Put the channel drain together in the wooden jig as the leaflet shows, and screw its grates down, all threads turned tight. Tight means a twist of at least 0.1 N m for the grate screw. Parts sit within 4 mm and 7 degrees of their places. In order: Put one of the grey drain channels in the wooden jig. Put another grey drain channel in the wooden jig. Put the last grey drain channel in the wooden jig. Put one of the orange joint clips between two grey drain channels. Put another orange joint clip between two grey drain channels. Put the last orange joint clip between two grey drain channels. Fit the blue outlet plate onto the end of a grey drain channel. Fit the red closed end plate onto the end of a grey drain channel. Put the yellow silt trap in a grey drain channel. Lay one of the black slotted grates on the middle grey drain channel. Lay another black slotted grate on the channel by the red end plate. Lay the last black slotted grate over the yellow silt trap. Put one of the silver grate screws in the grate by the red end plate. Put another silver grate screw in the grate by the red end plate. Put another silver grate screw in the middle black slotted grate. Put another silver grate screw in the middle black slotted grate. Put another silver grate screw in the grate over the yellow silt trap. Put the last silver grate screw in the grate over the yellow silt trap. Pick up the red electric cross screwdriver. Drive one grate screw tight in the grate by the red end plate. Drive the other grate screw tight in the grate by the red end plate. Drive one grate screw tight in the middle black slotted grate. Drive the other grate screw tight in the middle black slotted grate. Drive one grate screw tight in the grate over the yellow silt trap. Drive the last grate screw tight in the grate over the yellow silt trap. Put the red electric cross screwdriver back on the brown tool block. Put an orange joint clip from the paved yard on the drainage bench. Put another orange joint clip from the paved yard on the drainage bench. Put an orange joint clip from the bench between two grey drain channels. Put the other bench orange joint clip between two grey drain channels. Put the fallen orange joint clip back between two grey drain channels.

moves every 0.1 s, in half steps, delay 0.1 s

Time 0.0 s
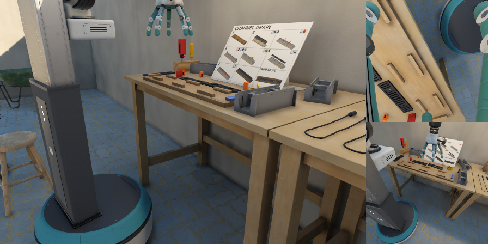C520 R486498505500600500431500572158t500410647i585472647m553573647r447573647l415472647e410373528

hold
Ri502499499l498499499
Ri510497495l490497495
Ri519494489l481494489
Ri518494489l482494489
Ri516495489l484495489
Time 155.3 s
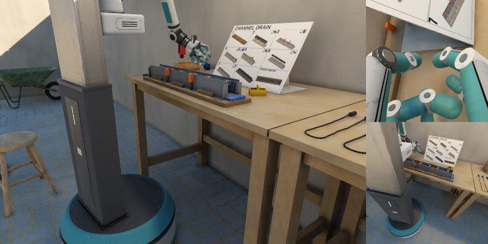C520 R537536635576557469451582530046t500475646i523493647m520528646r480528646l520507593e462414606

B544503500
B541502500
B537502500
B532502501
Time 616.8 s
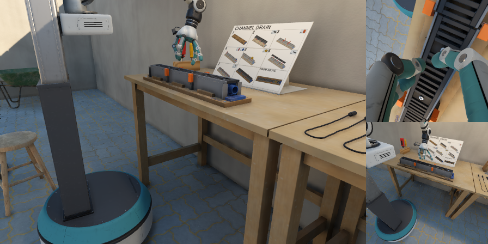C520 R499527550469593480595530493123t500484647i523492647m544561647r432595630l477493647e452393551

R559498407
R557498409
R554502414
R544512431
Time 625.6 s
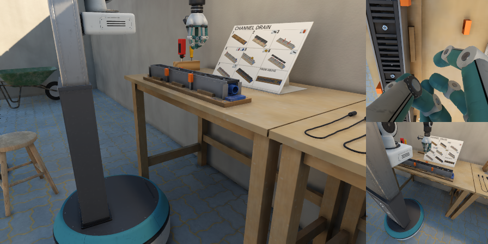C520 R515514564500600500594500467014t500527600i525492646m506506637r493507637l475492647e452374541

Rm493493492r507493492
Rt500500499m492493492r508493492
Rm492494492r508494492
Rm491495492r509495492
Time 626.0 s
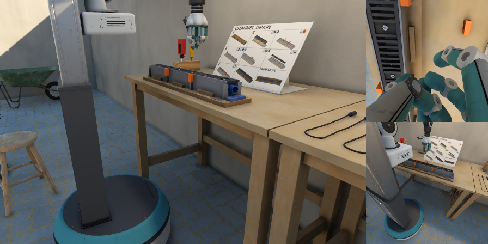C520 R515514564500600500594500467010t500528599i525492646m505499632r494501632l475492647e452374541

R500500498t500500501m491496492r509495492
R507506502505506505500m490496492r509496492
R516516506513512509500m490496491r510496491
R525526508518518514500m490497491
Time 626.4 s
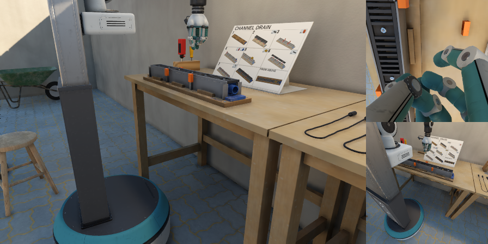C520 R517516565497600505592505462011t500528600i525492646m504495629r494498629l475492647e456376541

R532532510521524519500m490497491r510497492
R535534514522526521500t500500499m490497491r510497491
R535534514522526521500
R535534514521524524500m489498491
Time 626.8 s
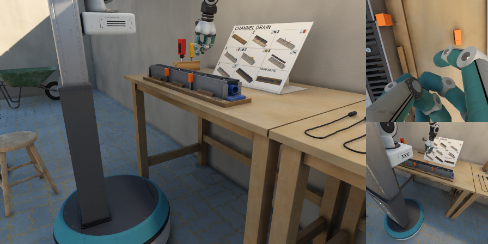C520 R524523569484596522581526448012t500528600i525492646m504493626r494496627l475492647e470385540

R535534514521524524500m490498491r510497491
R533534514519524526500
R533534514519524526500m490498491
R535536514517522527500m490498491r510498491
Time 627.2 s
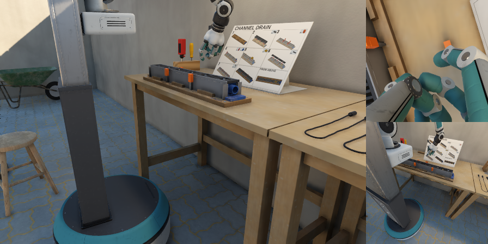C520 R531531573471587540564549440013t500528599i525492646m504492623r495496625l475492647e484399538

R533538514517522527500m490498491
R526550512514518523500t500500501m490498491
R518558508509512518500m491499491
R510554506504506509500t500500501m491499491
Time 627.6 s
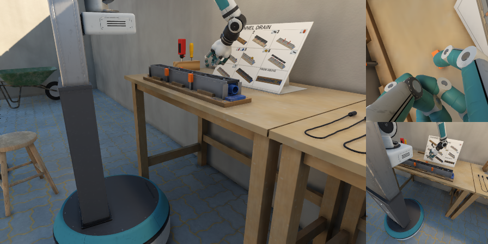C520 R537542576462576552545565439013t500528599i525492646m501488616r496498625l475492647e495416536

R500542502502502501500t500499500m491499491
R496522499t500499500m491499491
R498506499t500500501
Rm491499490
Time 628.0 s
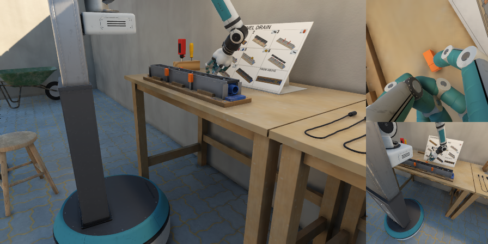C520 R538548576461575554544566439013t500528597i525492646m500488615r496498625l475492647e498421536

Rt500500503
R500500498
R498510500500502500500
R497522503
R497526503
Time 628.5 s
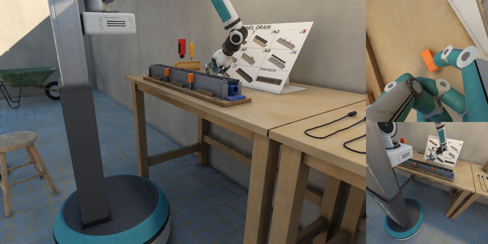C520 R538550576462575554543566439013t500529598i525492646m500488615r497498625l475492647e498423536

R495526503t500499502
R495526503500502500500t500499501
R497528503
R497526503t500499502
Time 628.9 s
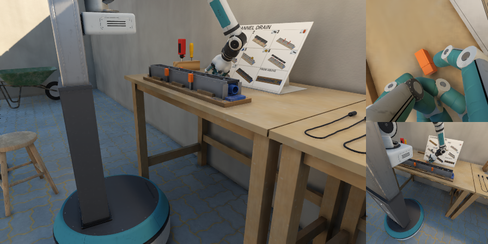C520 R537557577462575554543566438013t500529597i525492646m500488614r497498625l475492647e500428537

R497522503t500499503
R496514501
hold
hold
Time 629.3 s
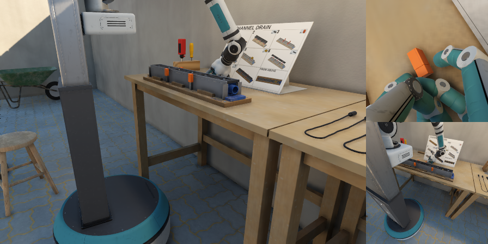C520 R537560578462575554543566438013t500529597i525492646m499488614r497498625l475492647e500431537

hold
Ri495501500l505502500
Rt500499502
Ri495502500l505502500
Ri495502500l505502500
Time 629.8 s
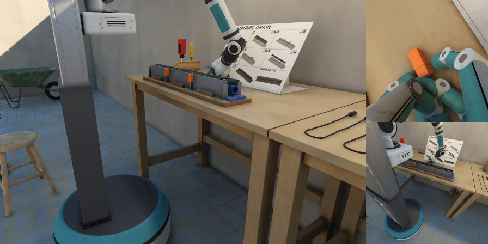C520 R537560578462575554543566438013t500529597i521493647m499488614r497498625l479493647e500431537

Rt500499503i495502500l505501500
Ri495502500l505501500
Ri495502500l505501500
Rt500499503i495502499m492499490l506502499
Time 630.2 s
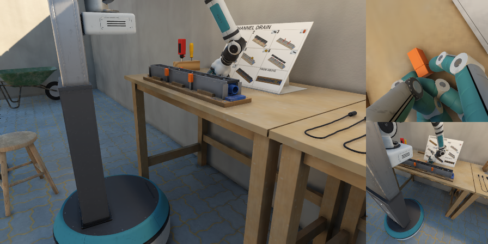C520 R537560578462575554543566438014t500529597i516495647m499488614r497498625l484495647e500431537

Ri494502499l506502499
Ri493501498l507502498
Rt500499502i494500499l507502498
Ri493500499l508503497
R498496500t500499503i492500498
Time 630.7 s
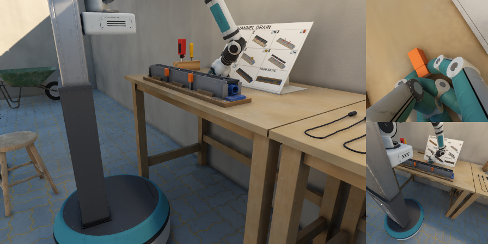C520 R537560578462575554543566438014t500529596i514496648m499488614r497498625l487496648e500431537

R498480500i492501497
R498462499501498498500l508501496
R498454499506490492500
R494458500511478487500
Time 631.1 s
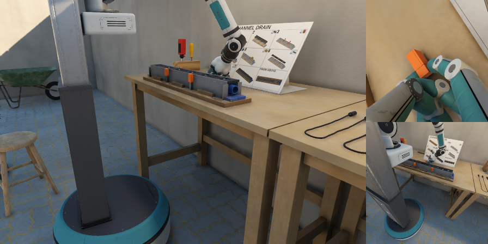C520 R537555578463575554545566440014t500530597i513496649m499488614r497498625l487497648e499425537

R488468501520458474500
R486478503530442463500
R484482504535436460500
R484482502535436460500
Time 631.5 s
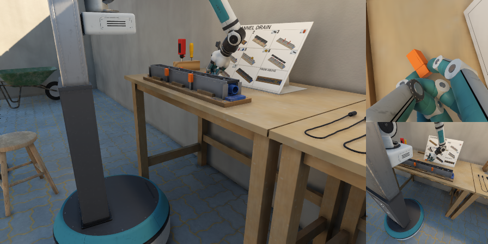C520 R535549578460574554575560472014t500530596i513496649m499489614r497498625l487497648e497421537

R484480502537436460500
R484482502537436460500
R484482502539436459500
R484482504539436459500
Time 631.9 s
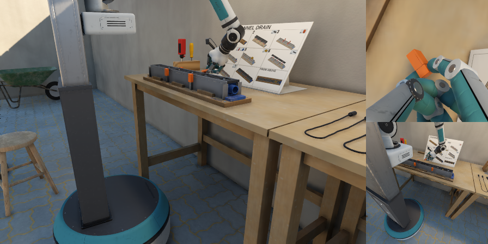C520 R531545579457572554590534527014t500530597i513496649m499488614r497498625l487497648e496419537

R484484504539436457500
R484488502541436459500
R484494502541438459500
R484500502541438459500
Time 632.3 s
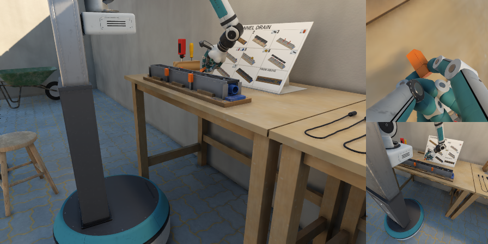C520 R528542580453570554569491572014t500530596i513496649m499489614r497498625l487497648e495417538

R484502502543438458500
R484502502543438458500
R482502503543440460500
R483502504543440460500
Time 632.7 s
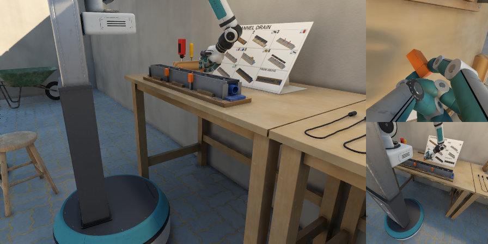C520 R525543581450569553521450584014t500530596i513496649m498489613r497498625l487497648e496418539

R484502504545440458500
R484502502545442459500
R486508502539450465500
R490514501530462474500
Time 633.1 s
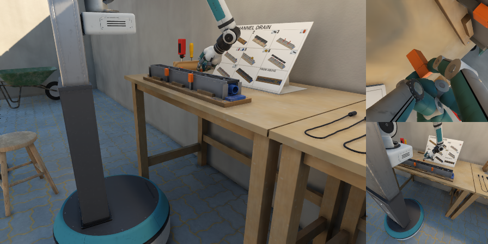C520 R521544582447566553469427560014t500530596i513496649m498489613r497498625l487497648e496419540

R494524500517478485500
R498530499507492494500
R498520499
hold
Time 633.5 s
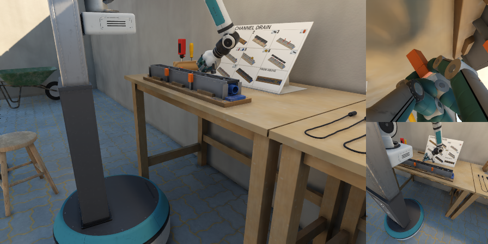C520 R520549582446566553454425547014t500530596i513496649m498489613r497498625l487497648e498423540

hold
R500502500495502505500
R502508500490502511500
R504510499491500513500
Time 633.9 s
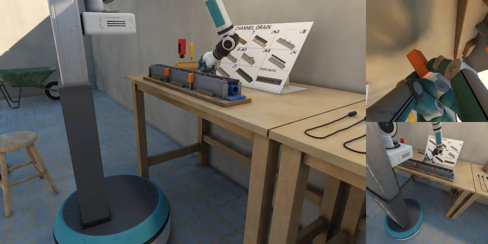C520 R520550582445565552456424549014t500530596i513496649m498488613r497498625l487497648e498426541

R501510498493500512500
R500512498
R500510498499502502500
R500504500
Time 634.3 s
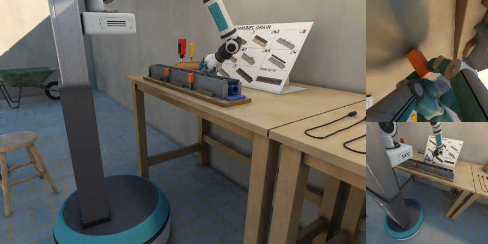C520 R521553582440564549462424552014t500530596i513496649m498489613r497498625l487497648e500430541

hold
R498500499
hold
R498498499
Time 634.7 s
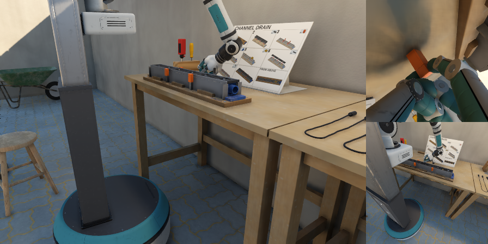C520 R521554582441563549462424553014t500530596i513496649m498488613r497498625l487497648e500431541

hold
Rt500498504i505498500m493498490l495498500
hold
Ri505498500l495498500
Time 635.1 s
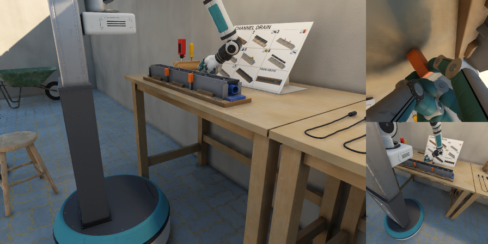C520 R521553582441563549462424553014t500530595i516495649m498488613r497498625l485496648e500430541

Ri505498500l495498500
Ri505498500l495498500
Ri505498500l495498500
Ri504499499l496498499
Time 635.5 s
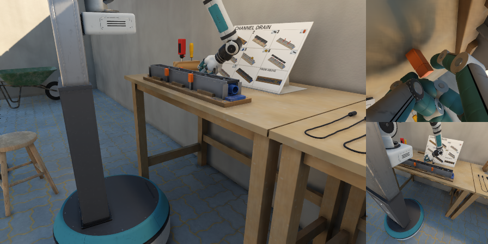C520 R521553582441563549462424553014t500530595i521493649m498488613r497498625l480494648e500430541

hold
Ri500500498m493498490
Ri500500499
Rt500498504
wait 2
R498478499t500498505
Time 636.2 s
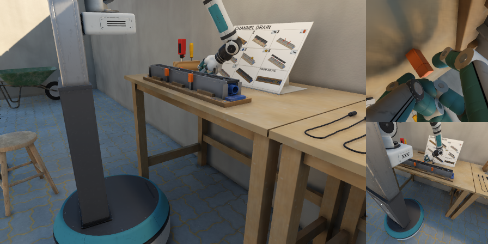C520 R521553582441564549462424553014t500530595i523492647m498488613r497498625l477493647e500430541

R498458499
R500448500496502499500
R498452500489506499500
R498464500477516500500
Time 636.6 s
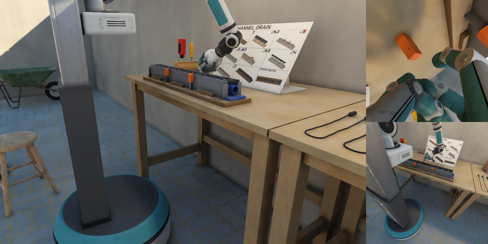C520 R521544582442566548463426556014t500530595i523492647m497488613r497498625l477493647e497421541

R496480501463528501500
R497488503457534501500t500498504m493498490
R497492503456538499500
R496492501457542494500t500498505
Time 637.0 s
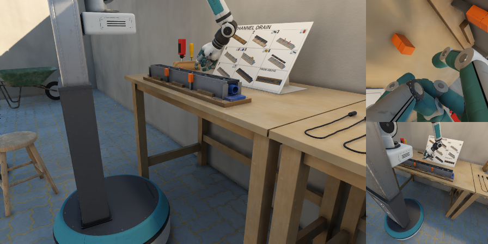C520 R521541582451577541478444580014t500530595i523492647m497488613r497498625l477493647e492413543

R496492501457542494500
R497492503459544494500
R497494503463546491500
R495492503464548489500
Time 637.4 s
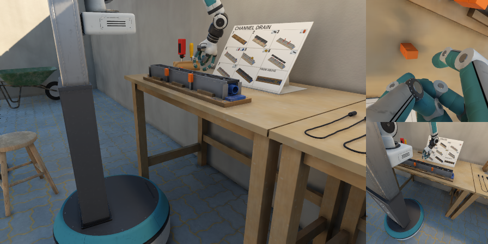C520 R521541583466590528506473596014t500530595i523492647m497488613r497498625l477493647e485403547

R494492501466550488500
R496492501470550487500
R497494503471550485500m493498490
R497494503475550482500t500498504
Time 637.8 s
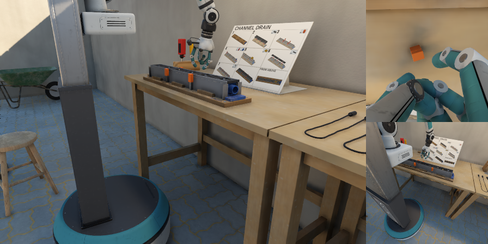C520 R521540583485598512545496589014t500530595i523492647m497488613r497498625l477493647e476394553

R496494501479548481500r508496491
R498494500484540486500t500498505
R498496500489528488500
R498498499494516493500
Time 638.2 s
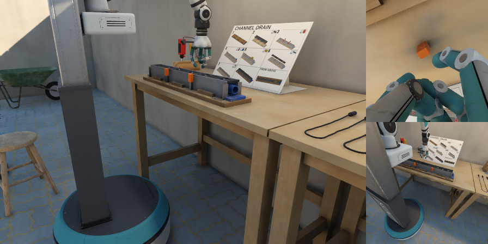C520 R521539583499600501569500572014t500530595i523492647m497488613r497498625l477493647e471391557

hold
R500498498
hold
Rm494499500r506497499
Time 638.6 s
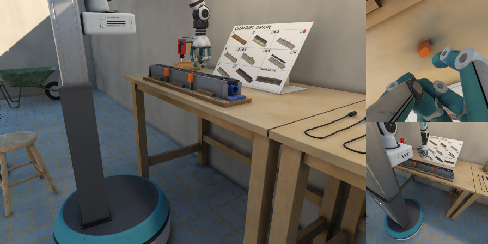C520 R521539583500600500571500571014t500530595i523492647m497488613r497499625l477493647e471391557

Rm497503505r497509508
Rt500498504m501508510r497509508
Rm501509510r496509508
Rt500499502m503508509r495509507
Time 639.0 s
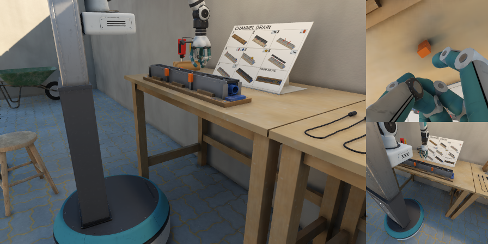C520 R521539584500600500571500571013t500528598i523492647m497494622r494507634l477493647e471391557

Rm504508509r494509507
Rt500500501m505508508r494509506
Rm506508508r493509506
Rm506508508r493510505
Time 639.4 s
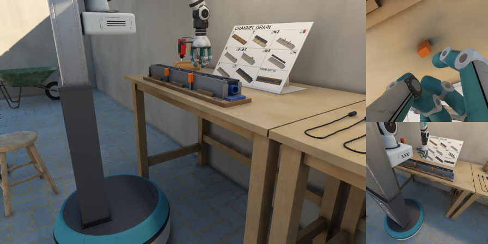C520 R521539584500600500571500571019t500528600i523492647m502503632r487517642l477493647e471391557

Rm506508507r493510504
Rm507509507r493510504
Rm507509506r493510503
Rt500500499m507509506r492510503
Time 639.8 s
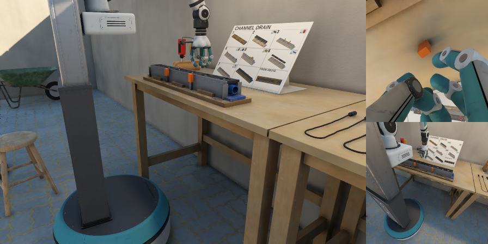C520 R521539584500600500571500571037t500528600i523492647m509513641r479529647l477493647e471391557

Rt500497506m507510505r492511502
Rt500489522m507510505r492511502
Rt500489523m507510504r492511501
Rt500490514m508510504r492511501
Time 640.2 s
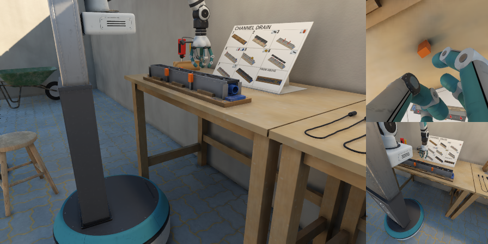C520 R521539584500600500571500571051t500519618i523492647m518524647r469542650l477493647e471391557

Rt500490509m508511503r492511500
Rt500489508m508511502r492511499
Rt500488510m508511502r492511499
Rt500487510m508511501r492511498
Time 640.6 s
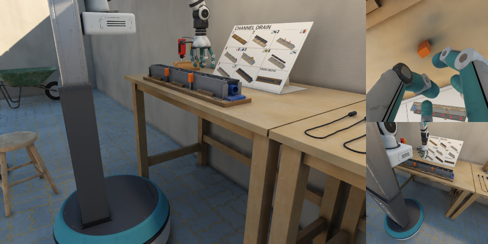C520 R521539584500600500571500571064t500506630i523492647m527537650r460555650l477493647e471391557

Rt500488507m508511501r492511497
Rt500491503m508511500r492511497
Rt500491503m508511500r492511496
Rt500491503m508511499r492511496
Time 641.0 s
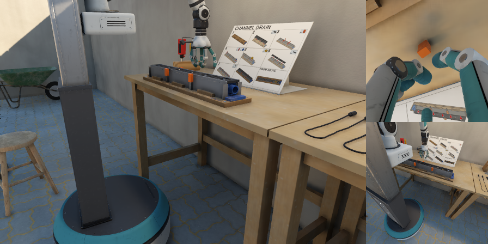C520 R521539584500600500571500571086t500493636i523492647m537550651r450568647l477493647e471391557

Rt500491502m508511498r492511495
Rm508511497r493511494
Rt500495501m508511497r493510494
Rt500490507m508511496r493510493
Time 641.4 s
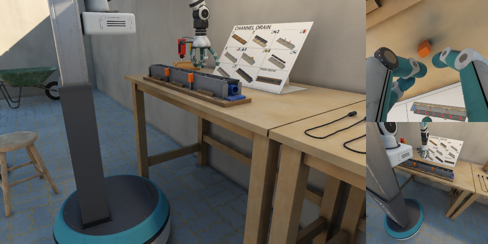C520 R521539584500600500571500571112t500484639i523492647m546563649r442581640l477493647e471391557

Rt500492507m508511496r493510493
Rt500494506m508511495r493509493
Rm508511495r495507494
Rt500499501m507511494r496505495
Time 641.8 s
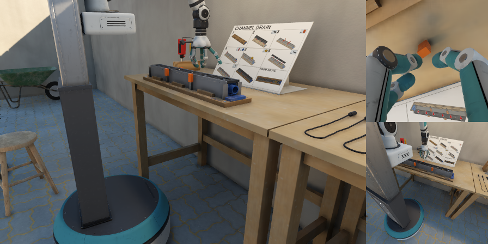C520 R521539584500600500571500571138t500476647i523492647m556576644r433592632l477493647e471391557

Rm507510493
Rm507510493
Rm507510492
Rm507509492r499501499
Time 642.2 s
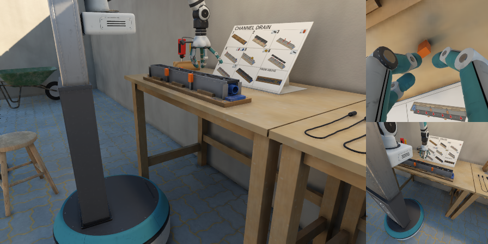C520 R521539584500600500571500571150t500476647i523492647m564589635r432594630l477493647e471391557

Rm505506494
Rm503504496
R499500496
R499516496500498500500
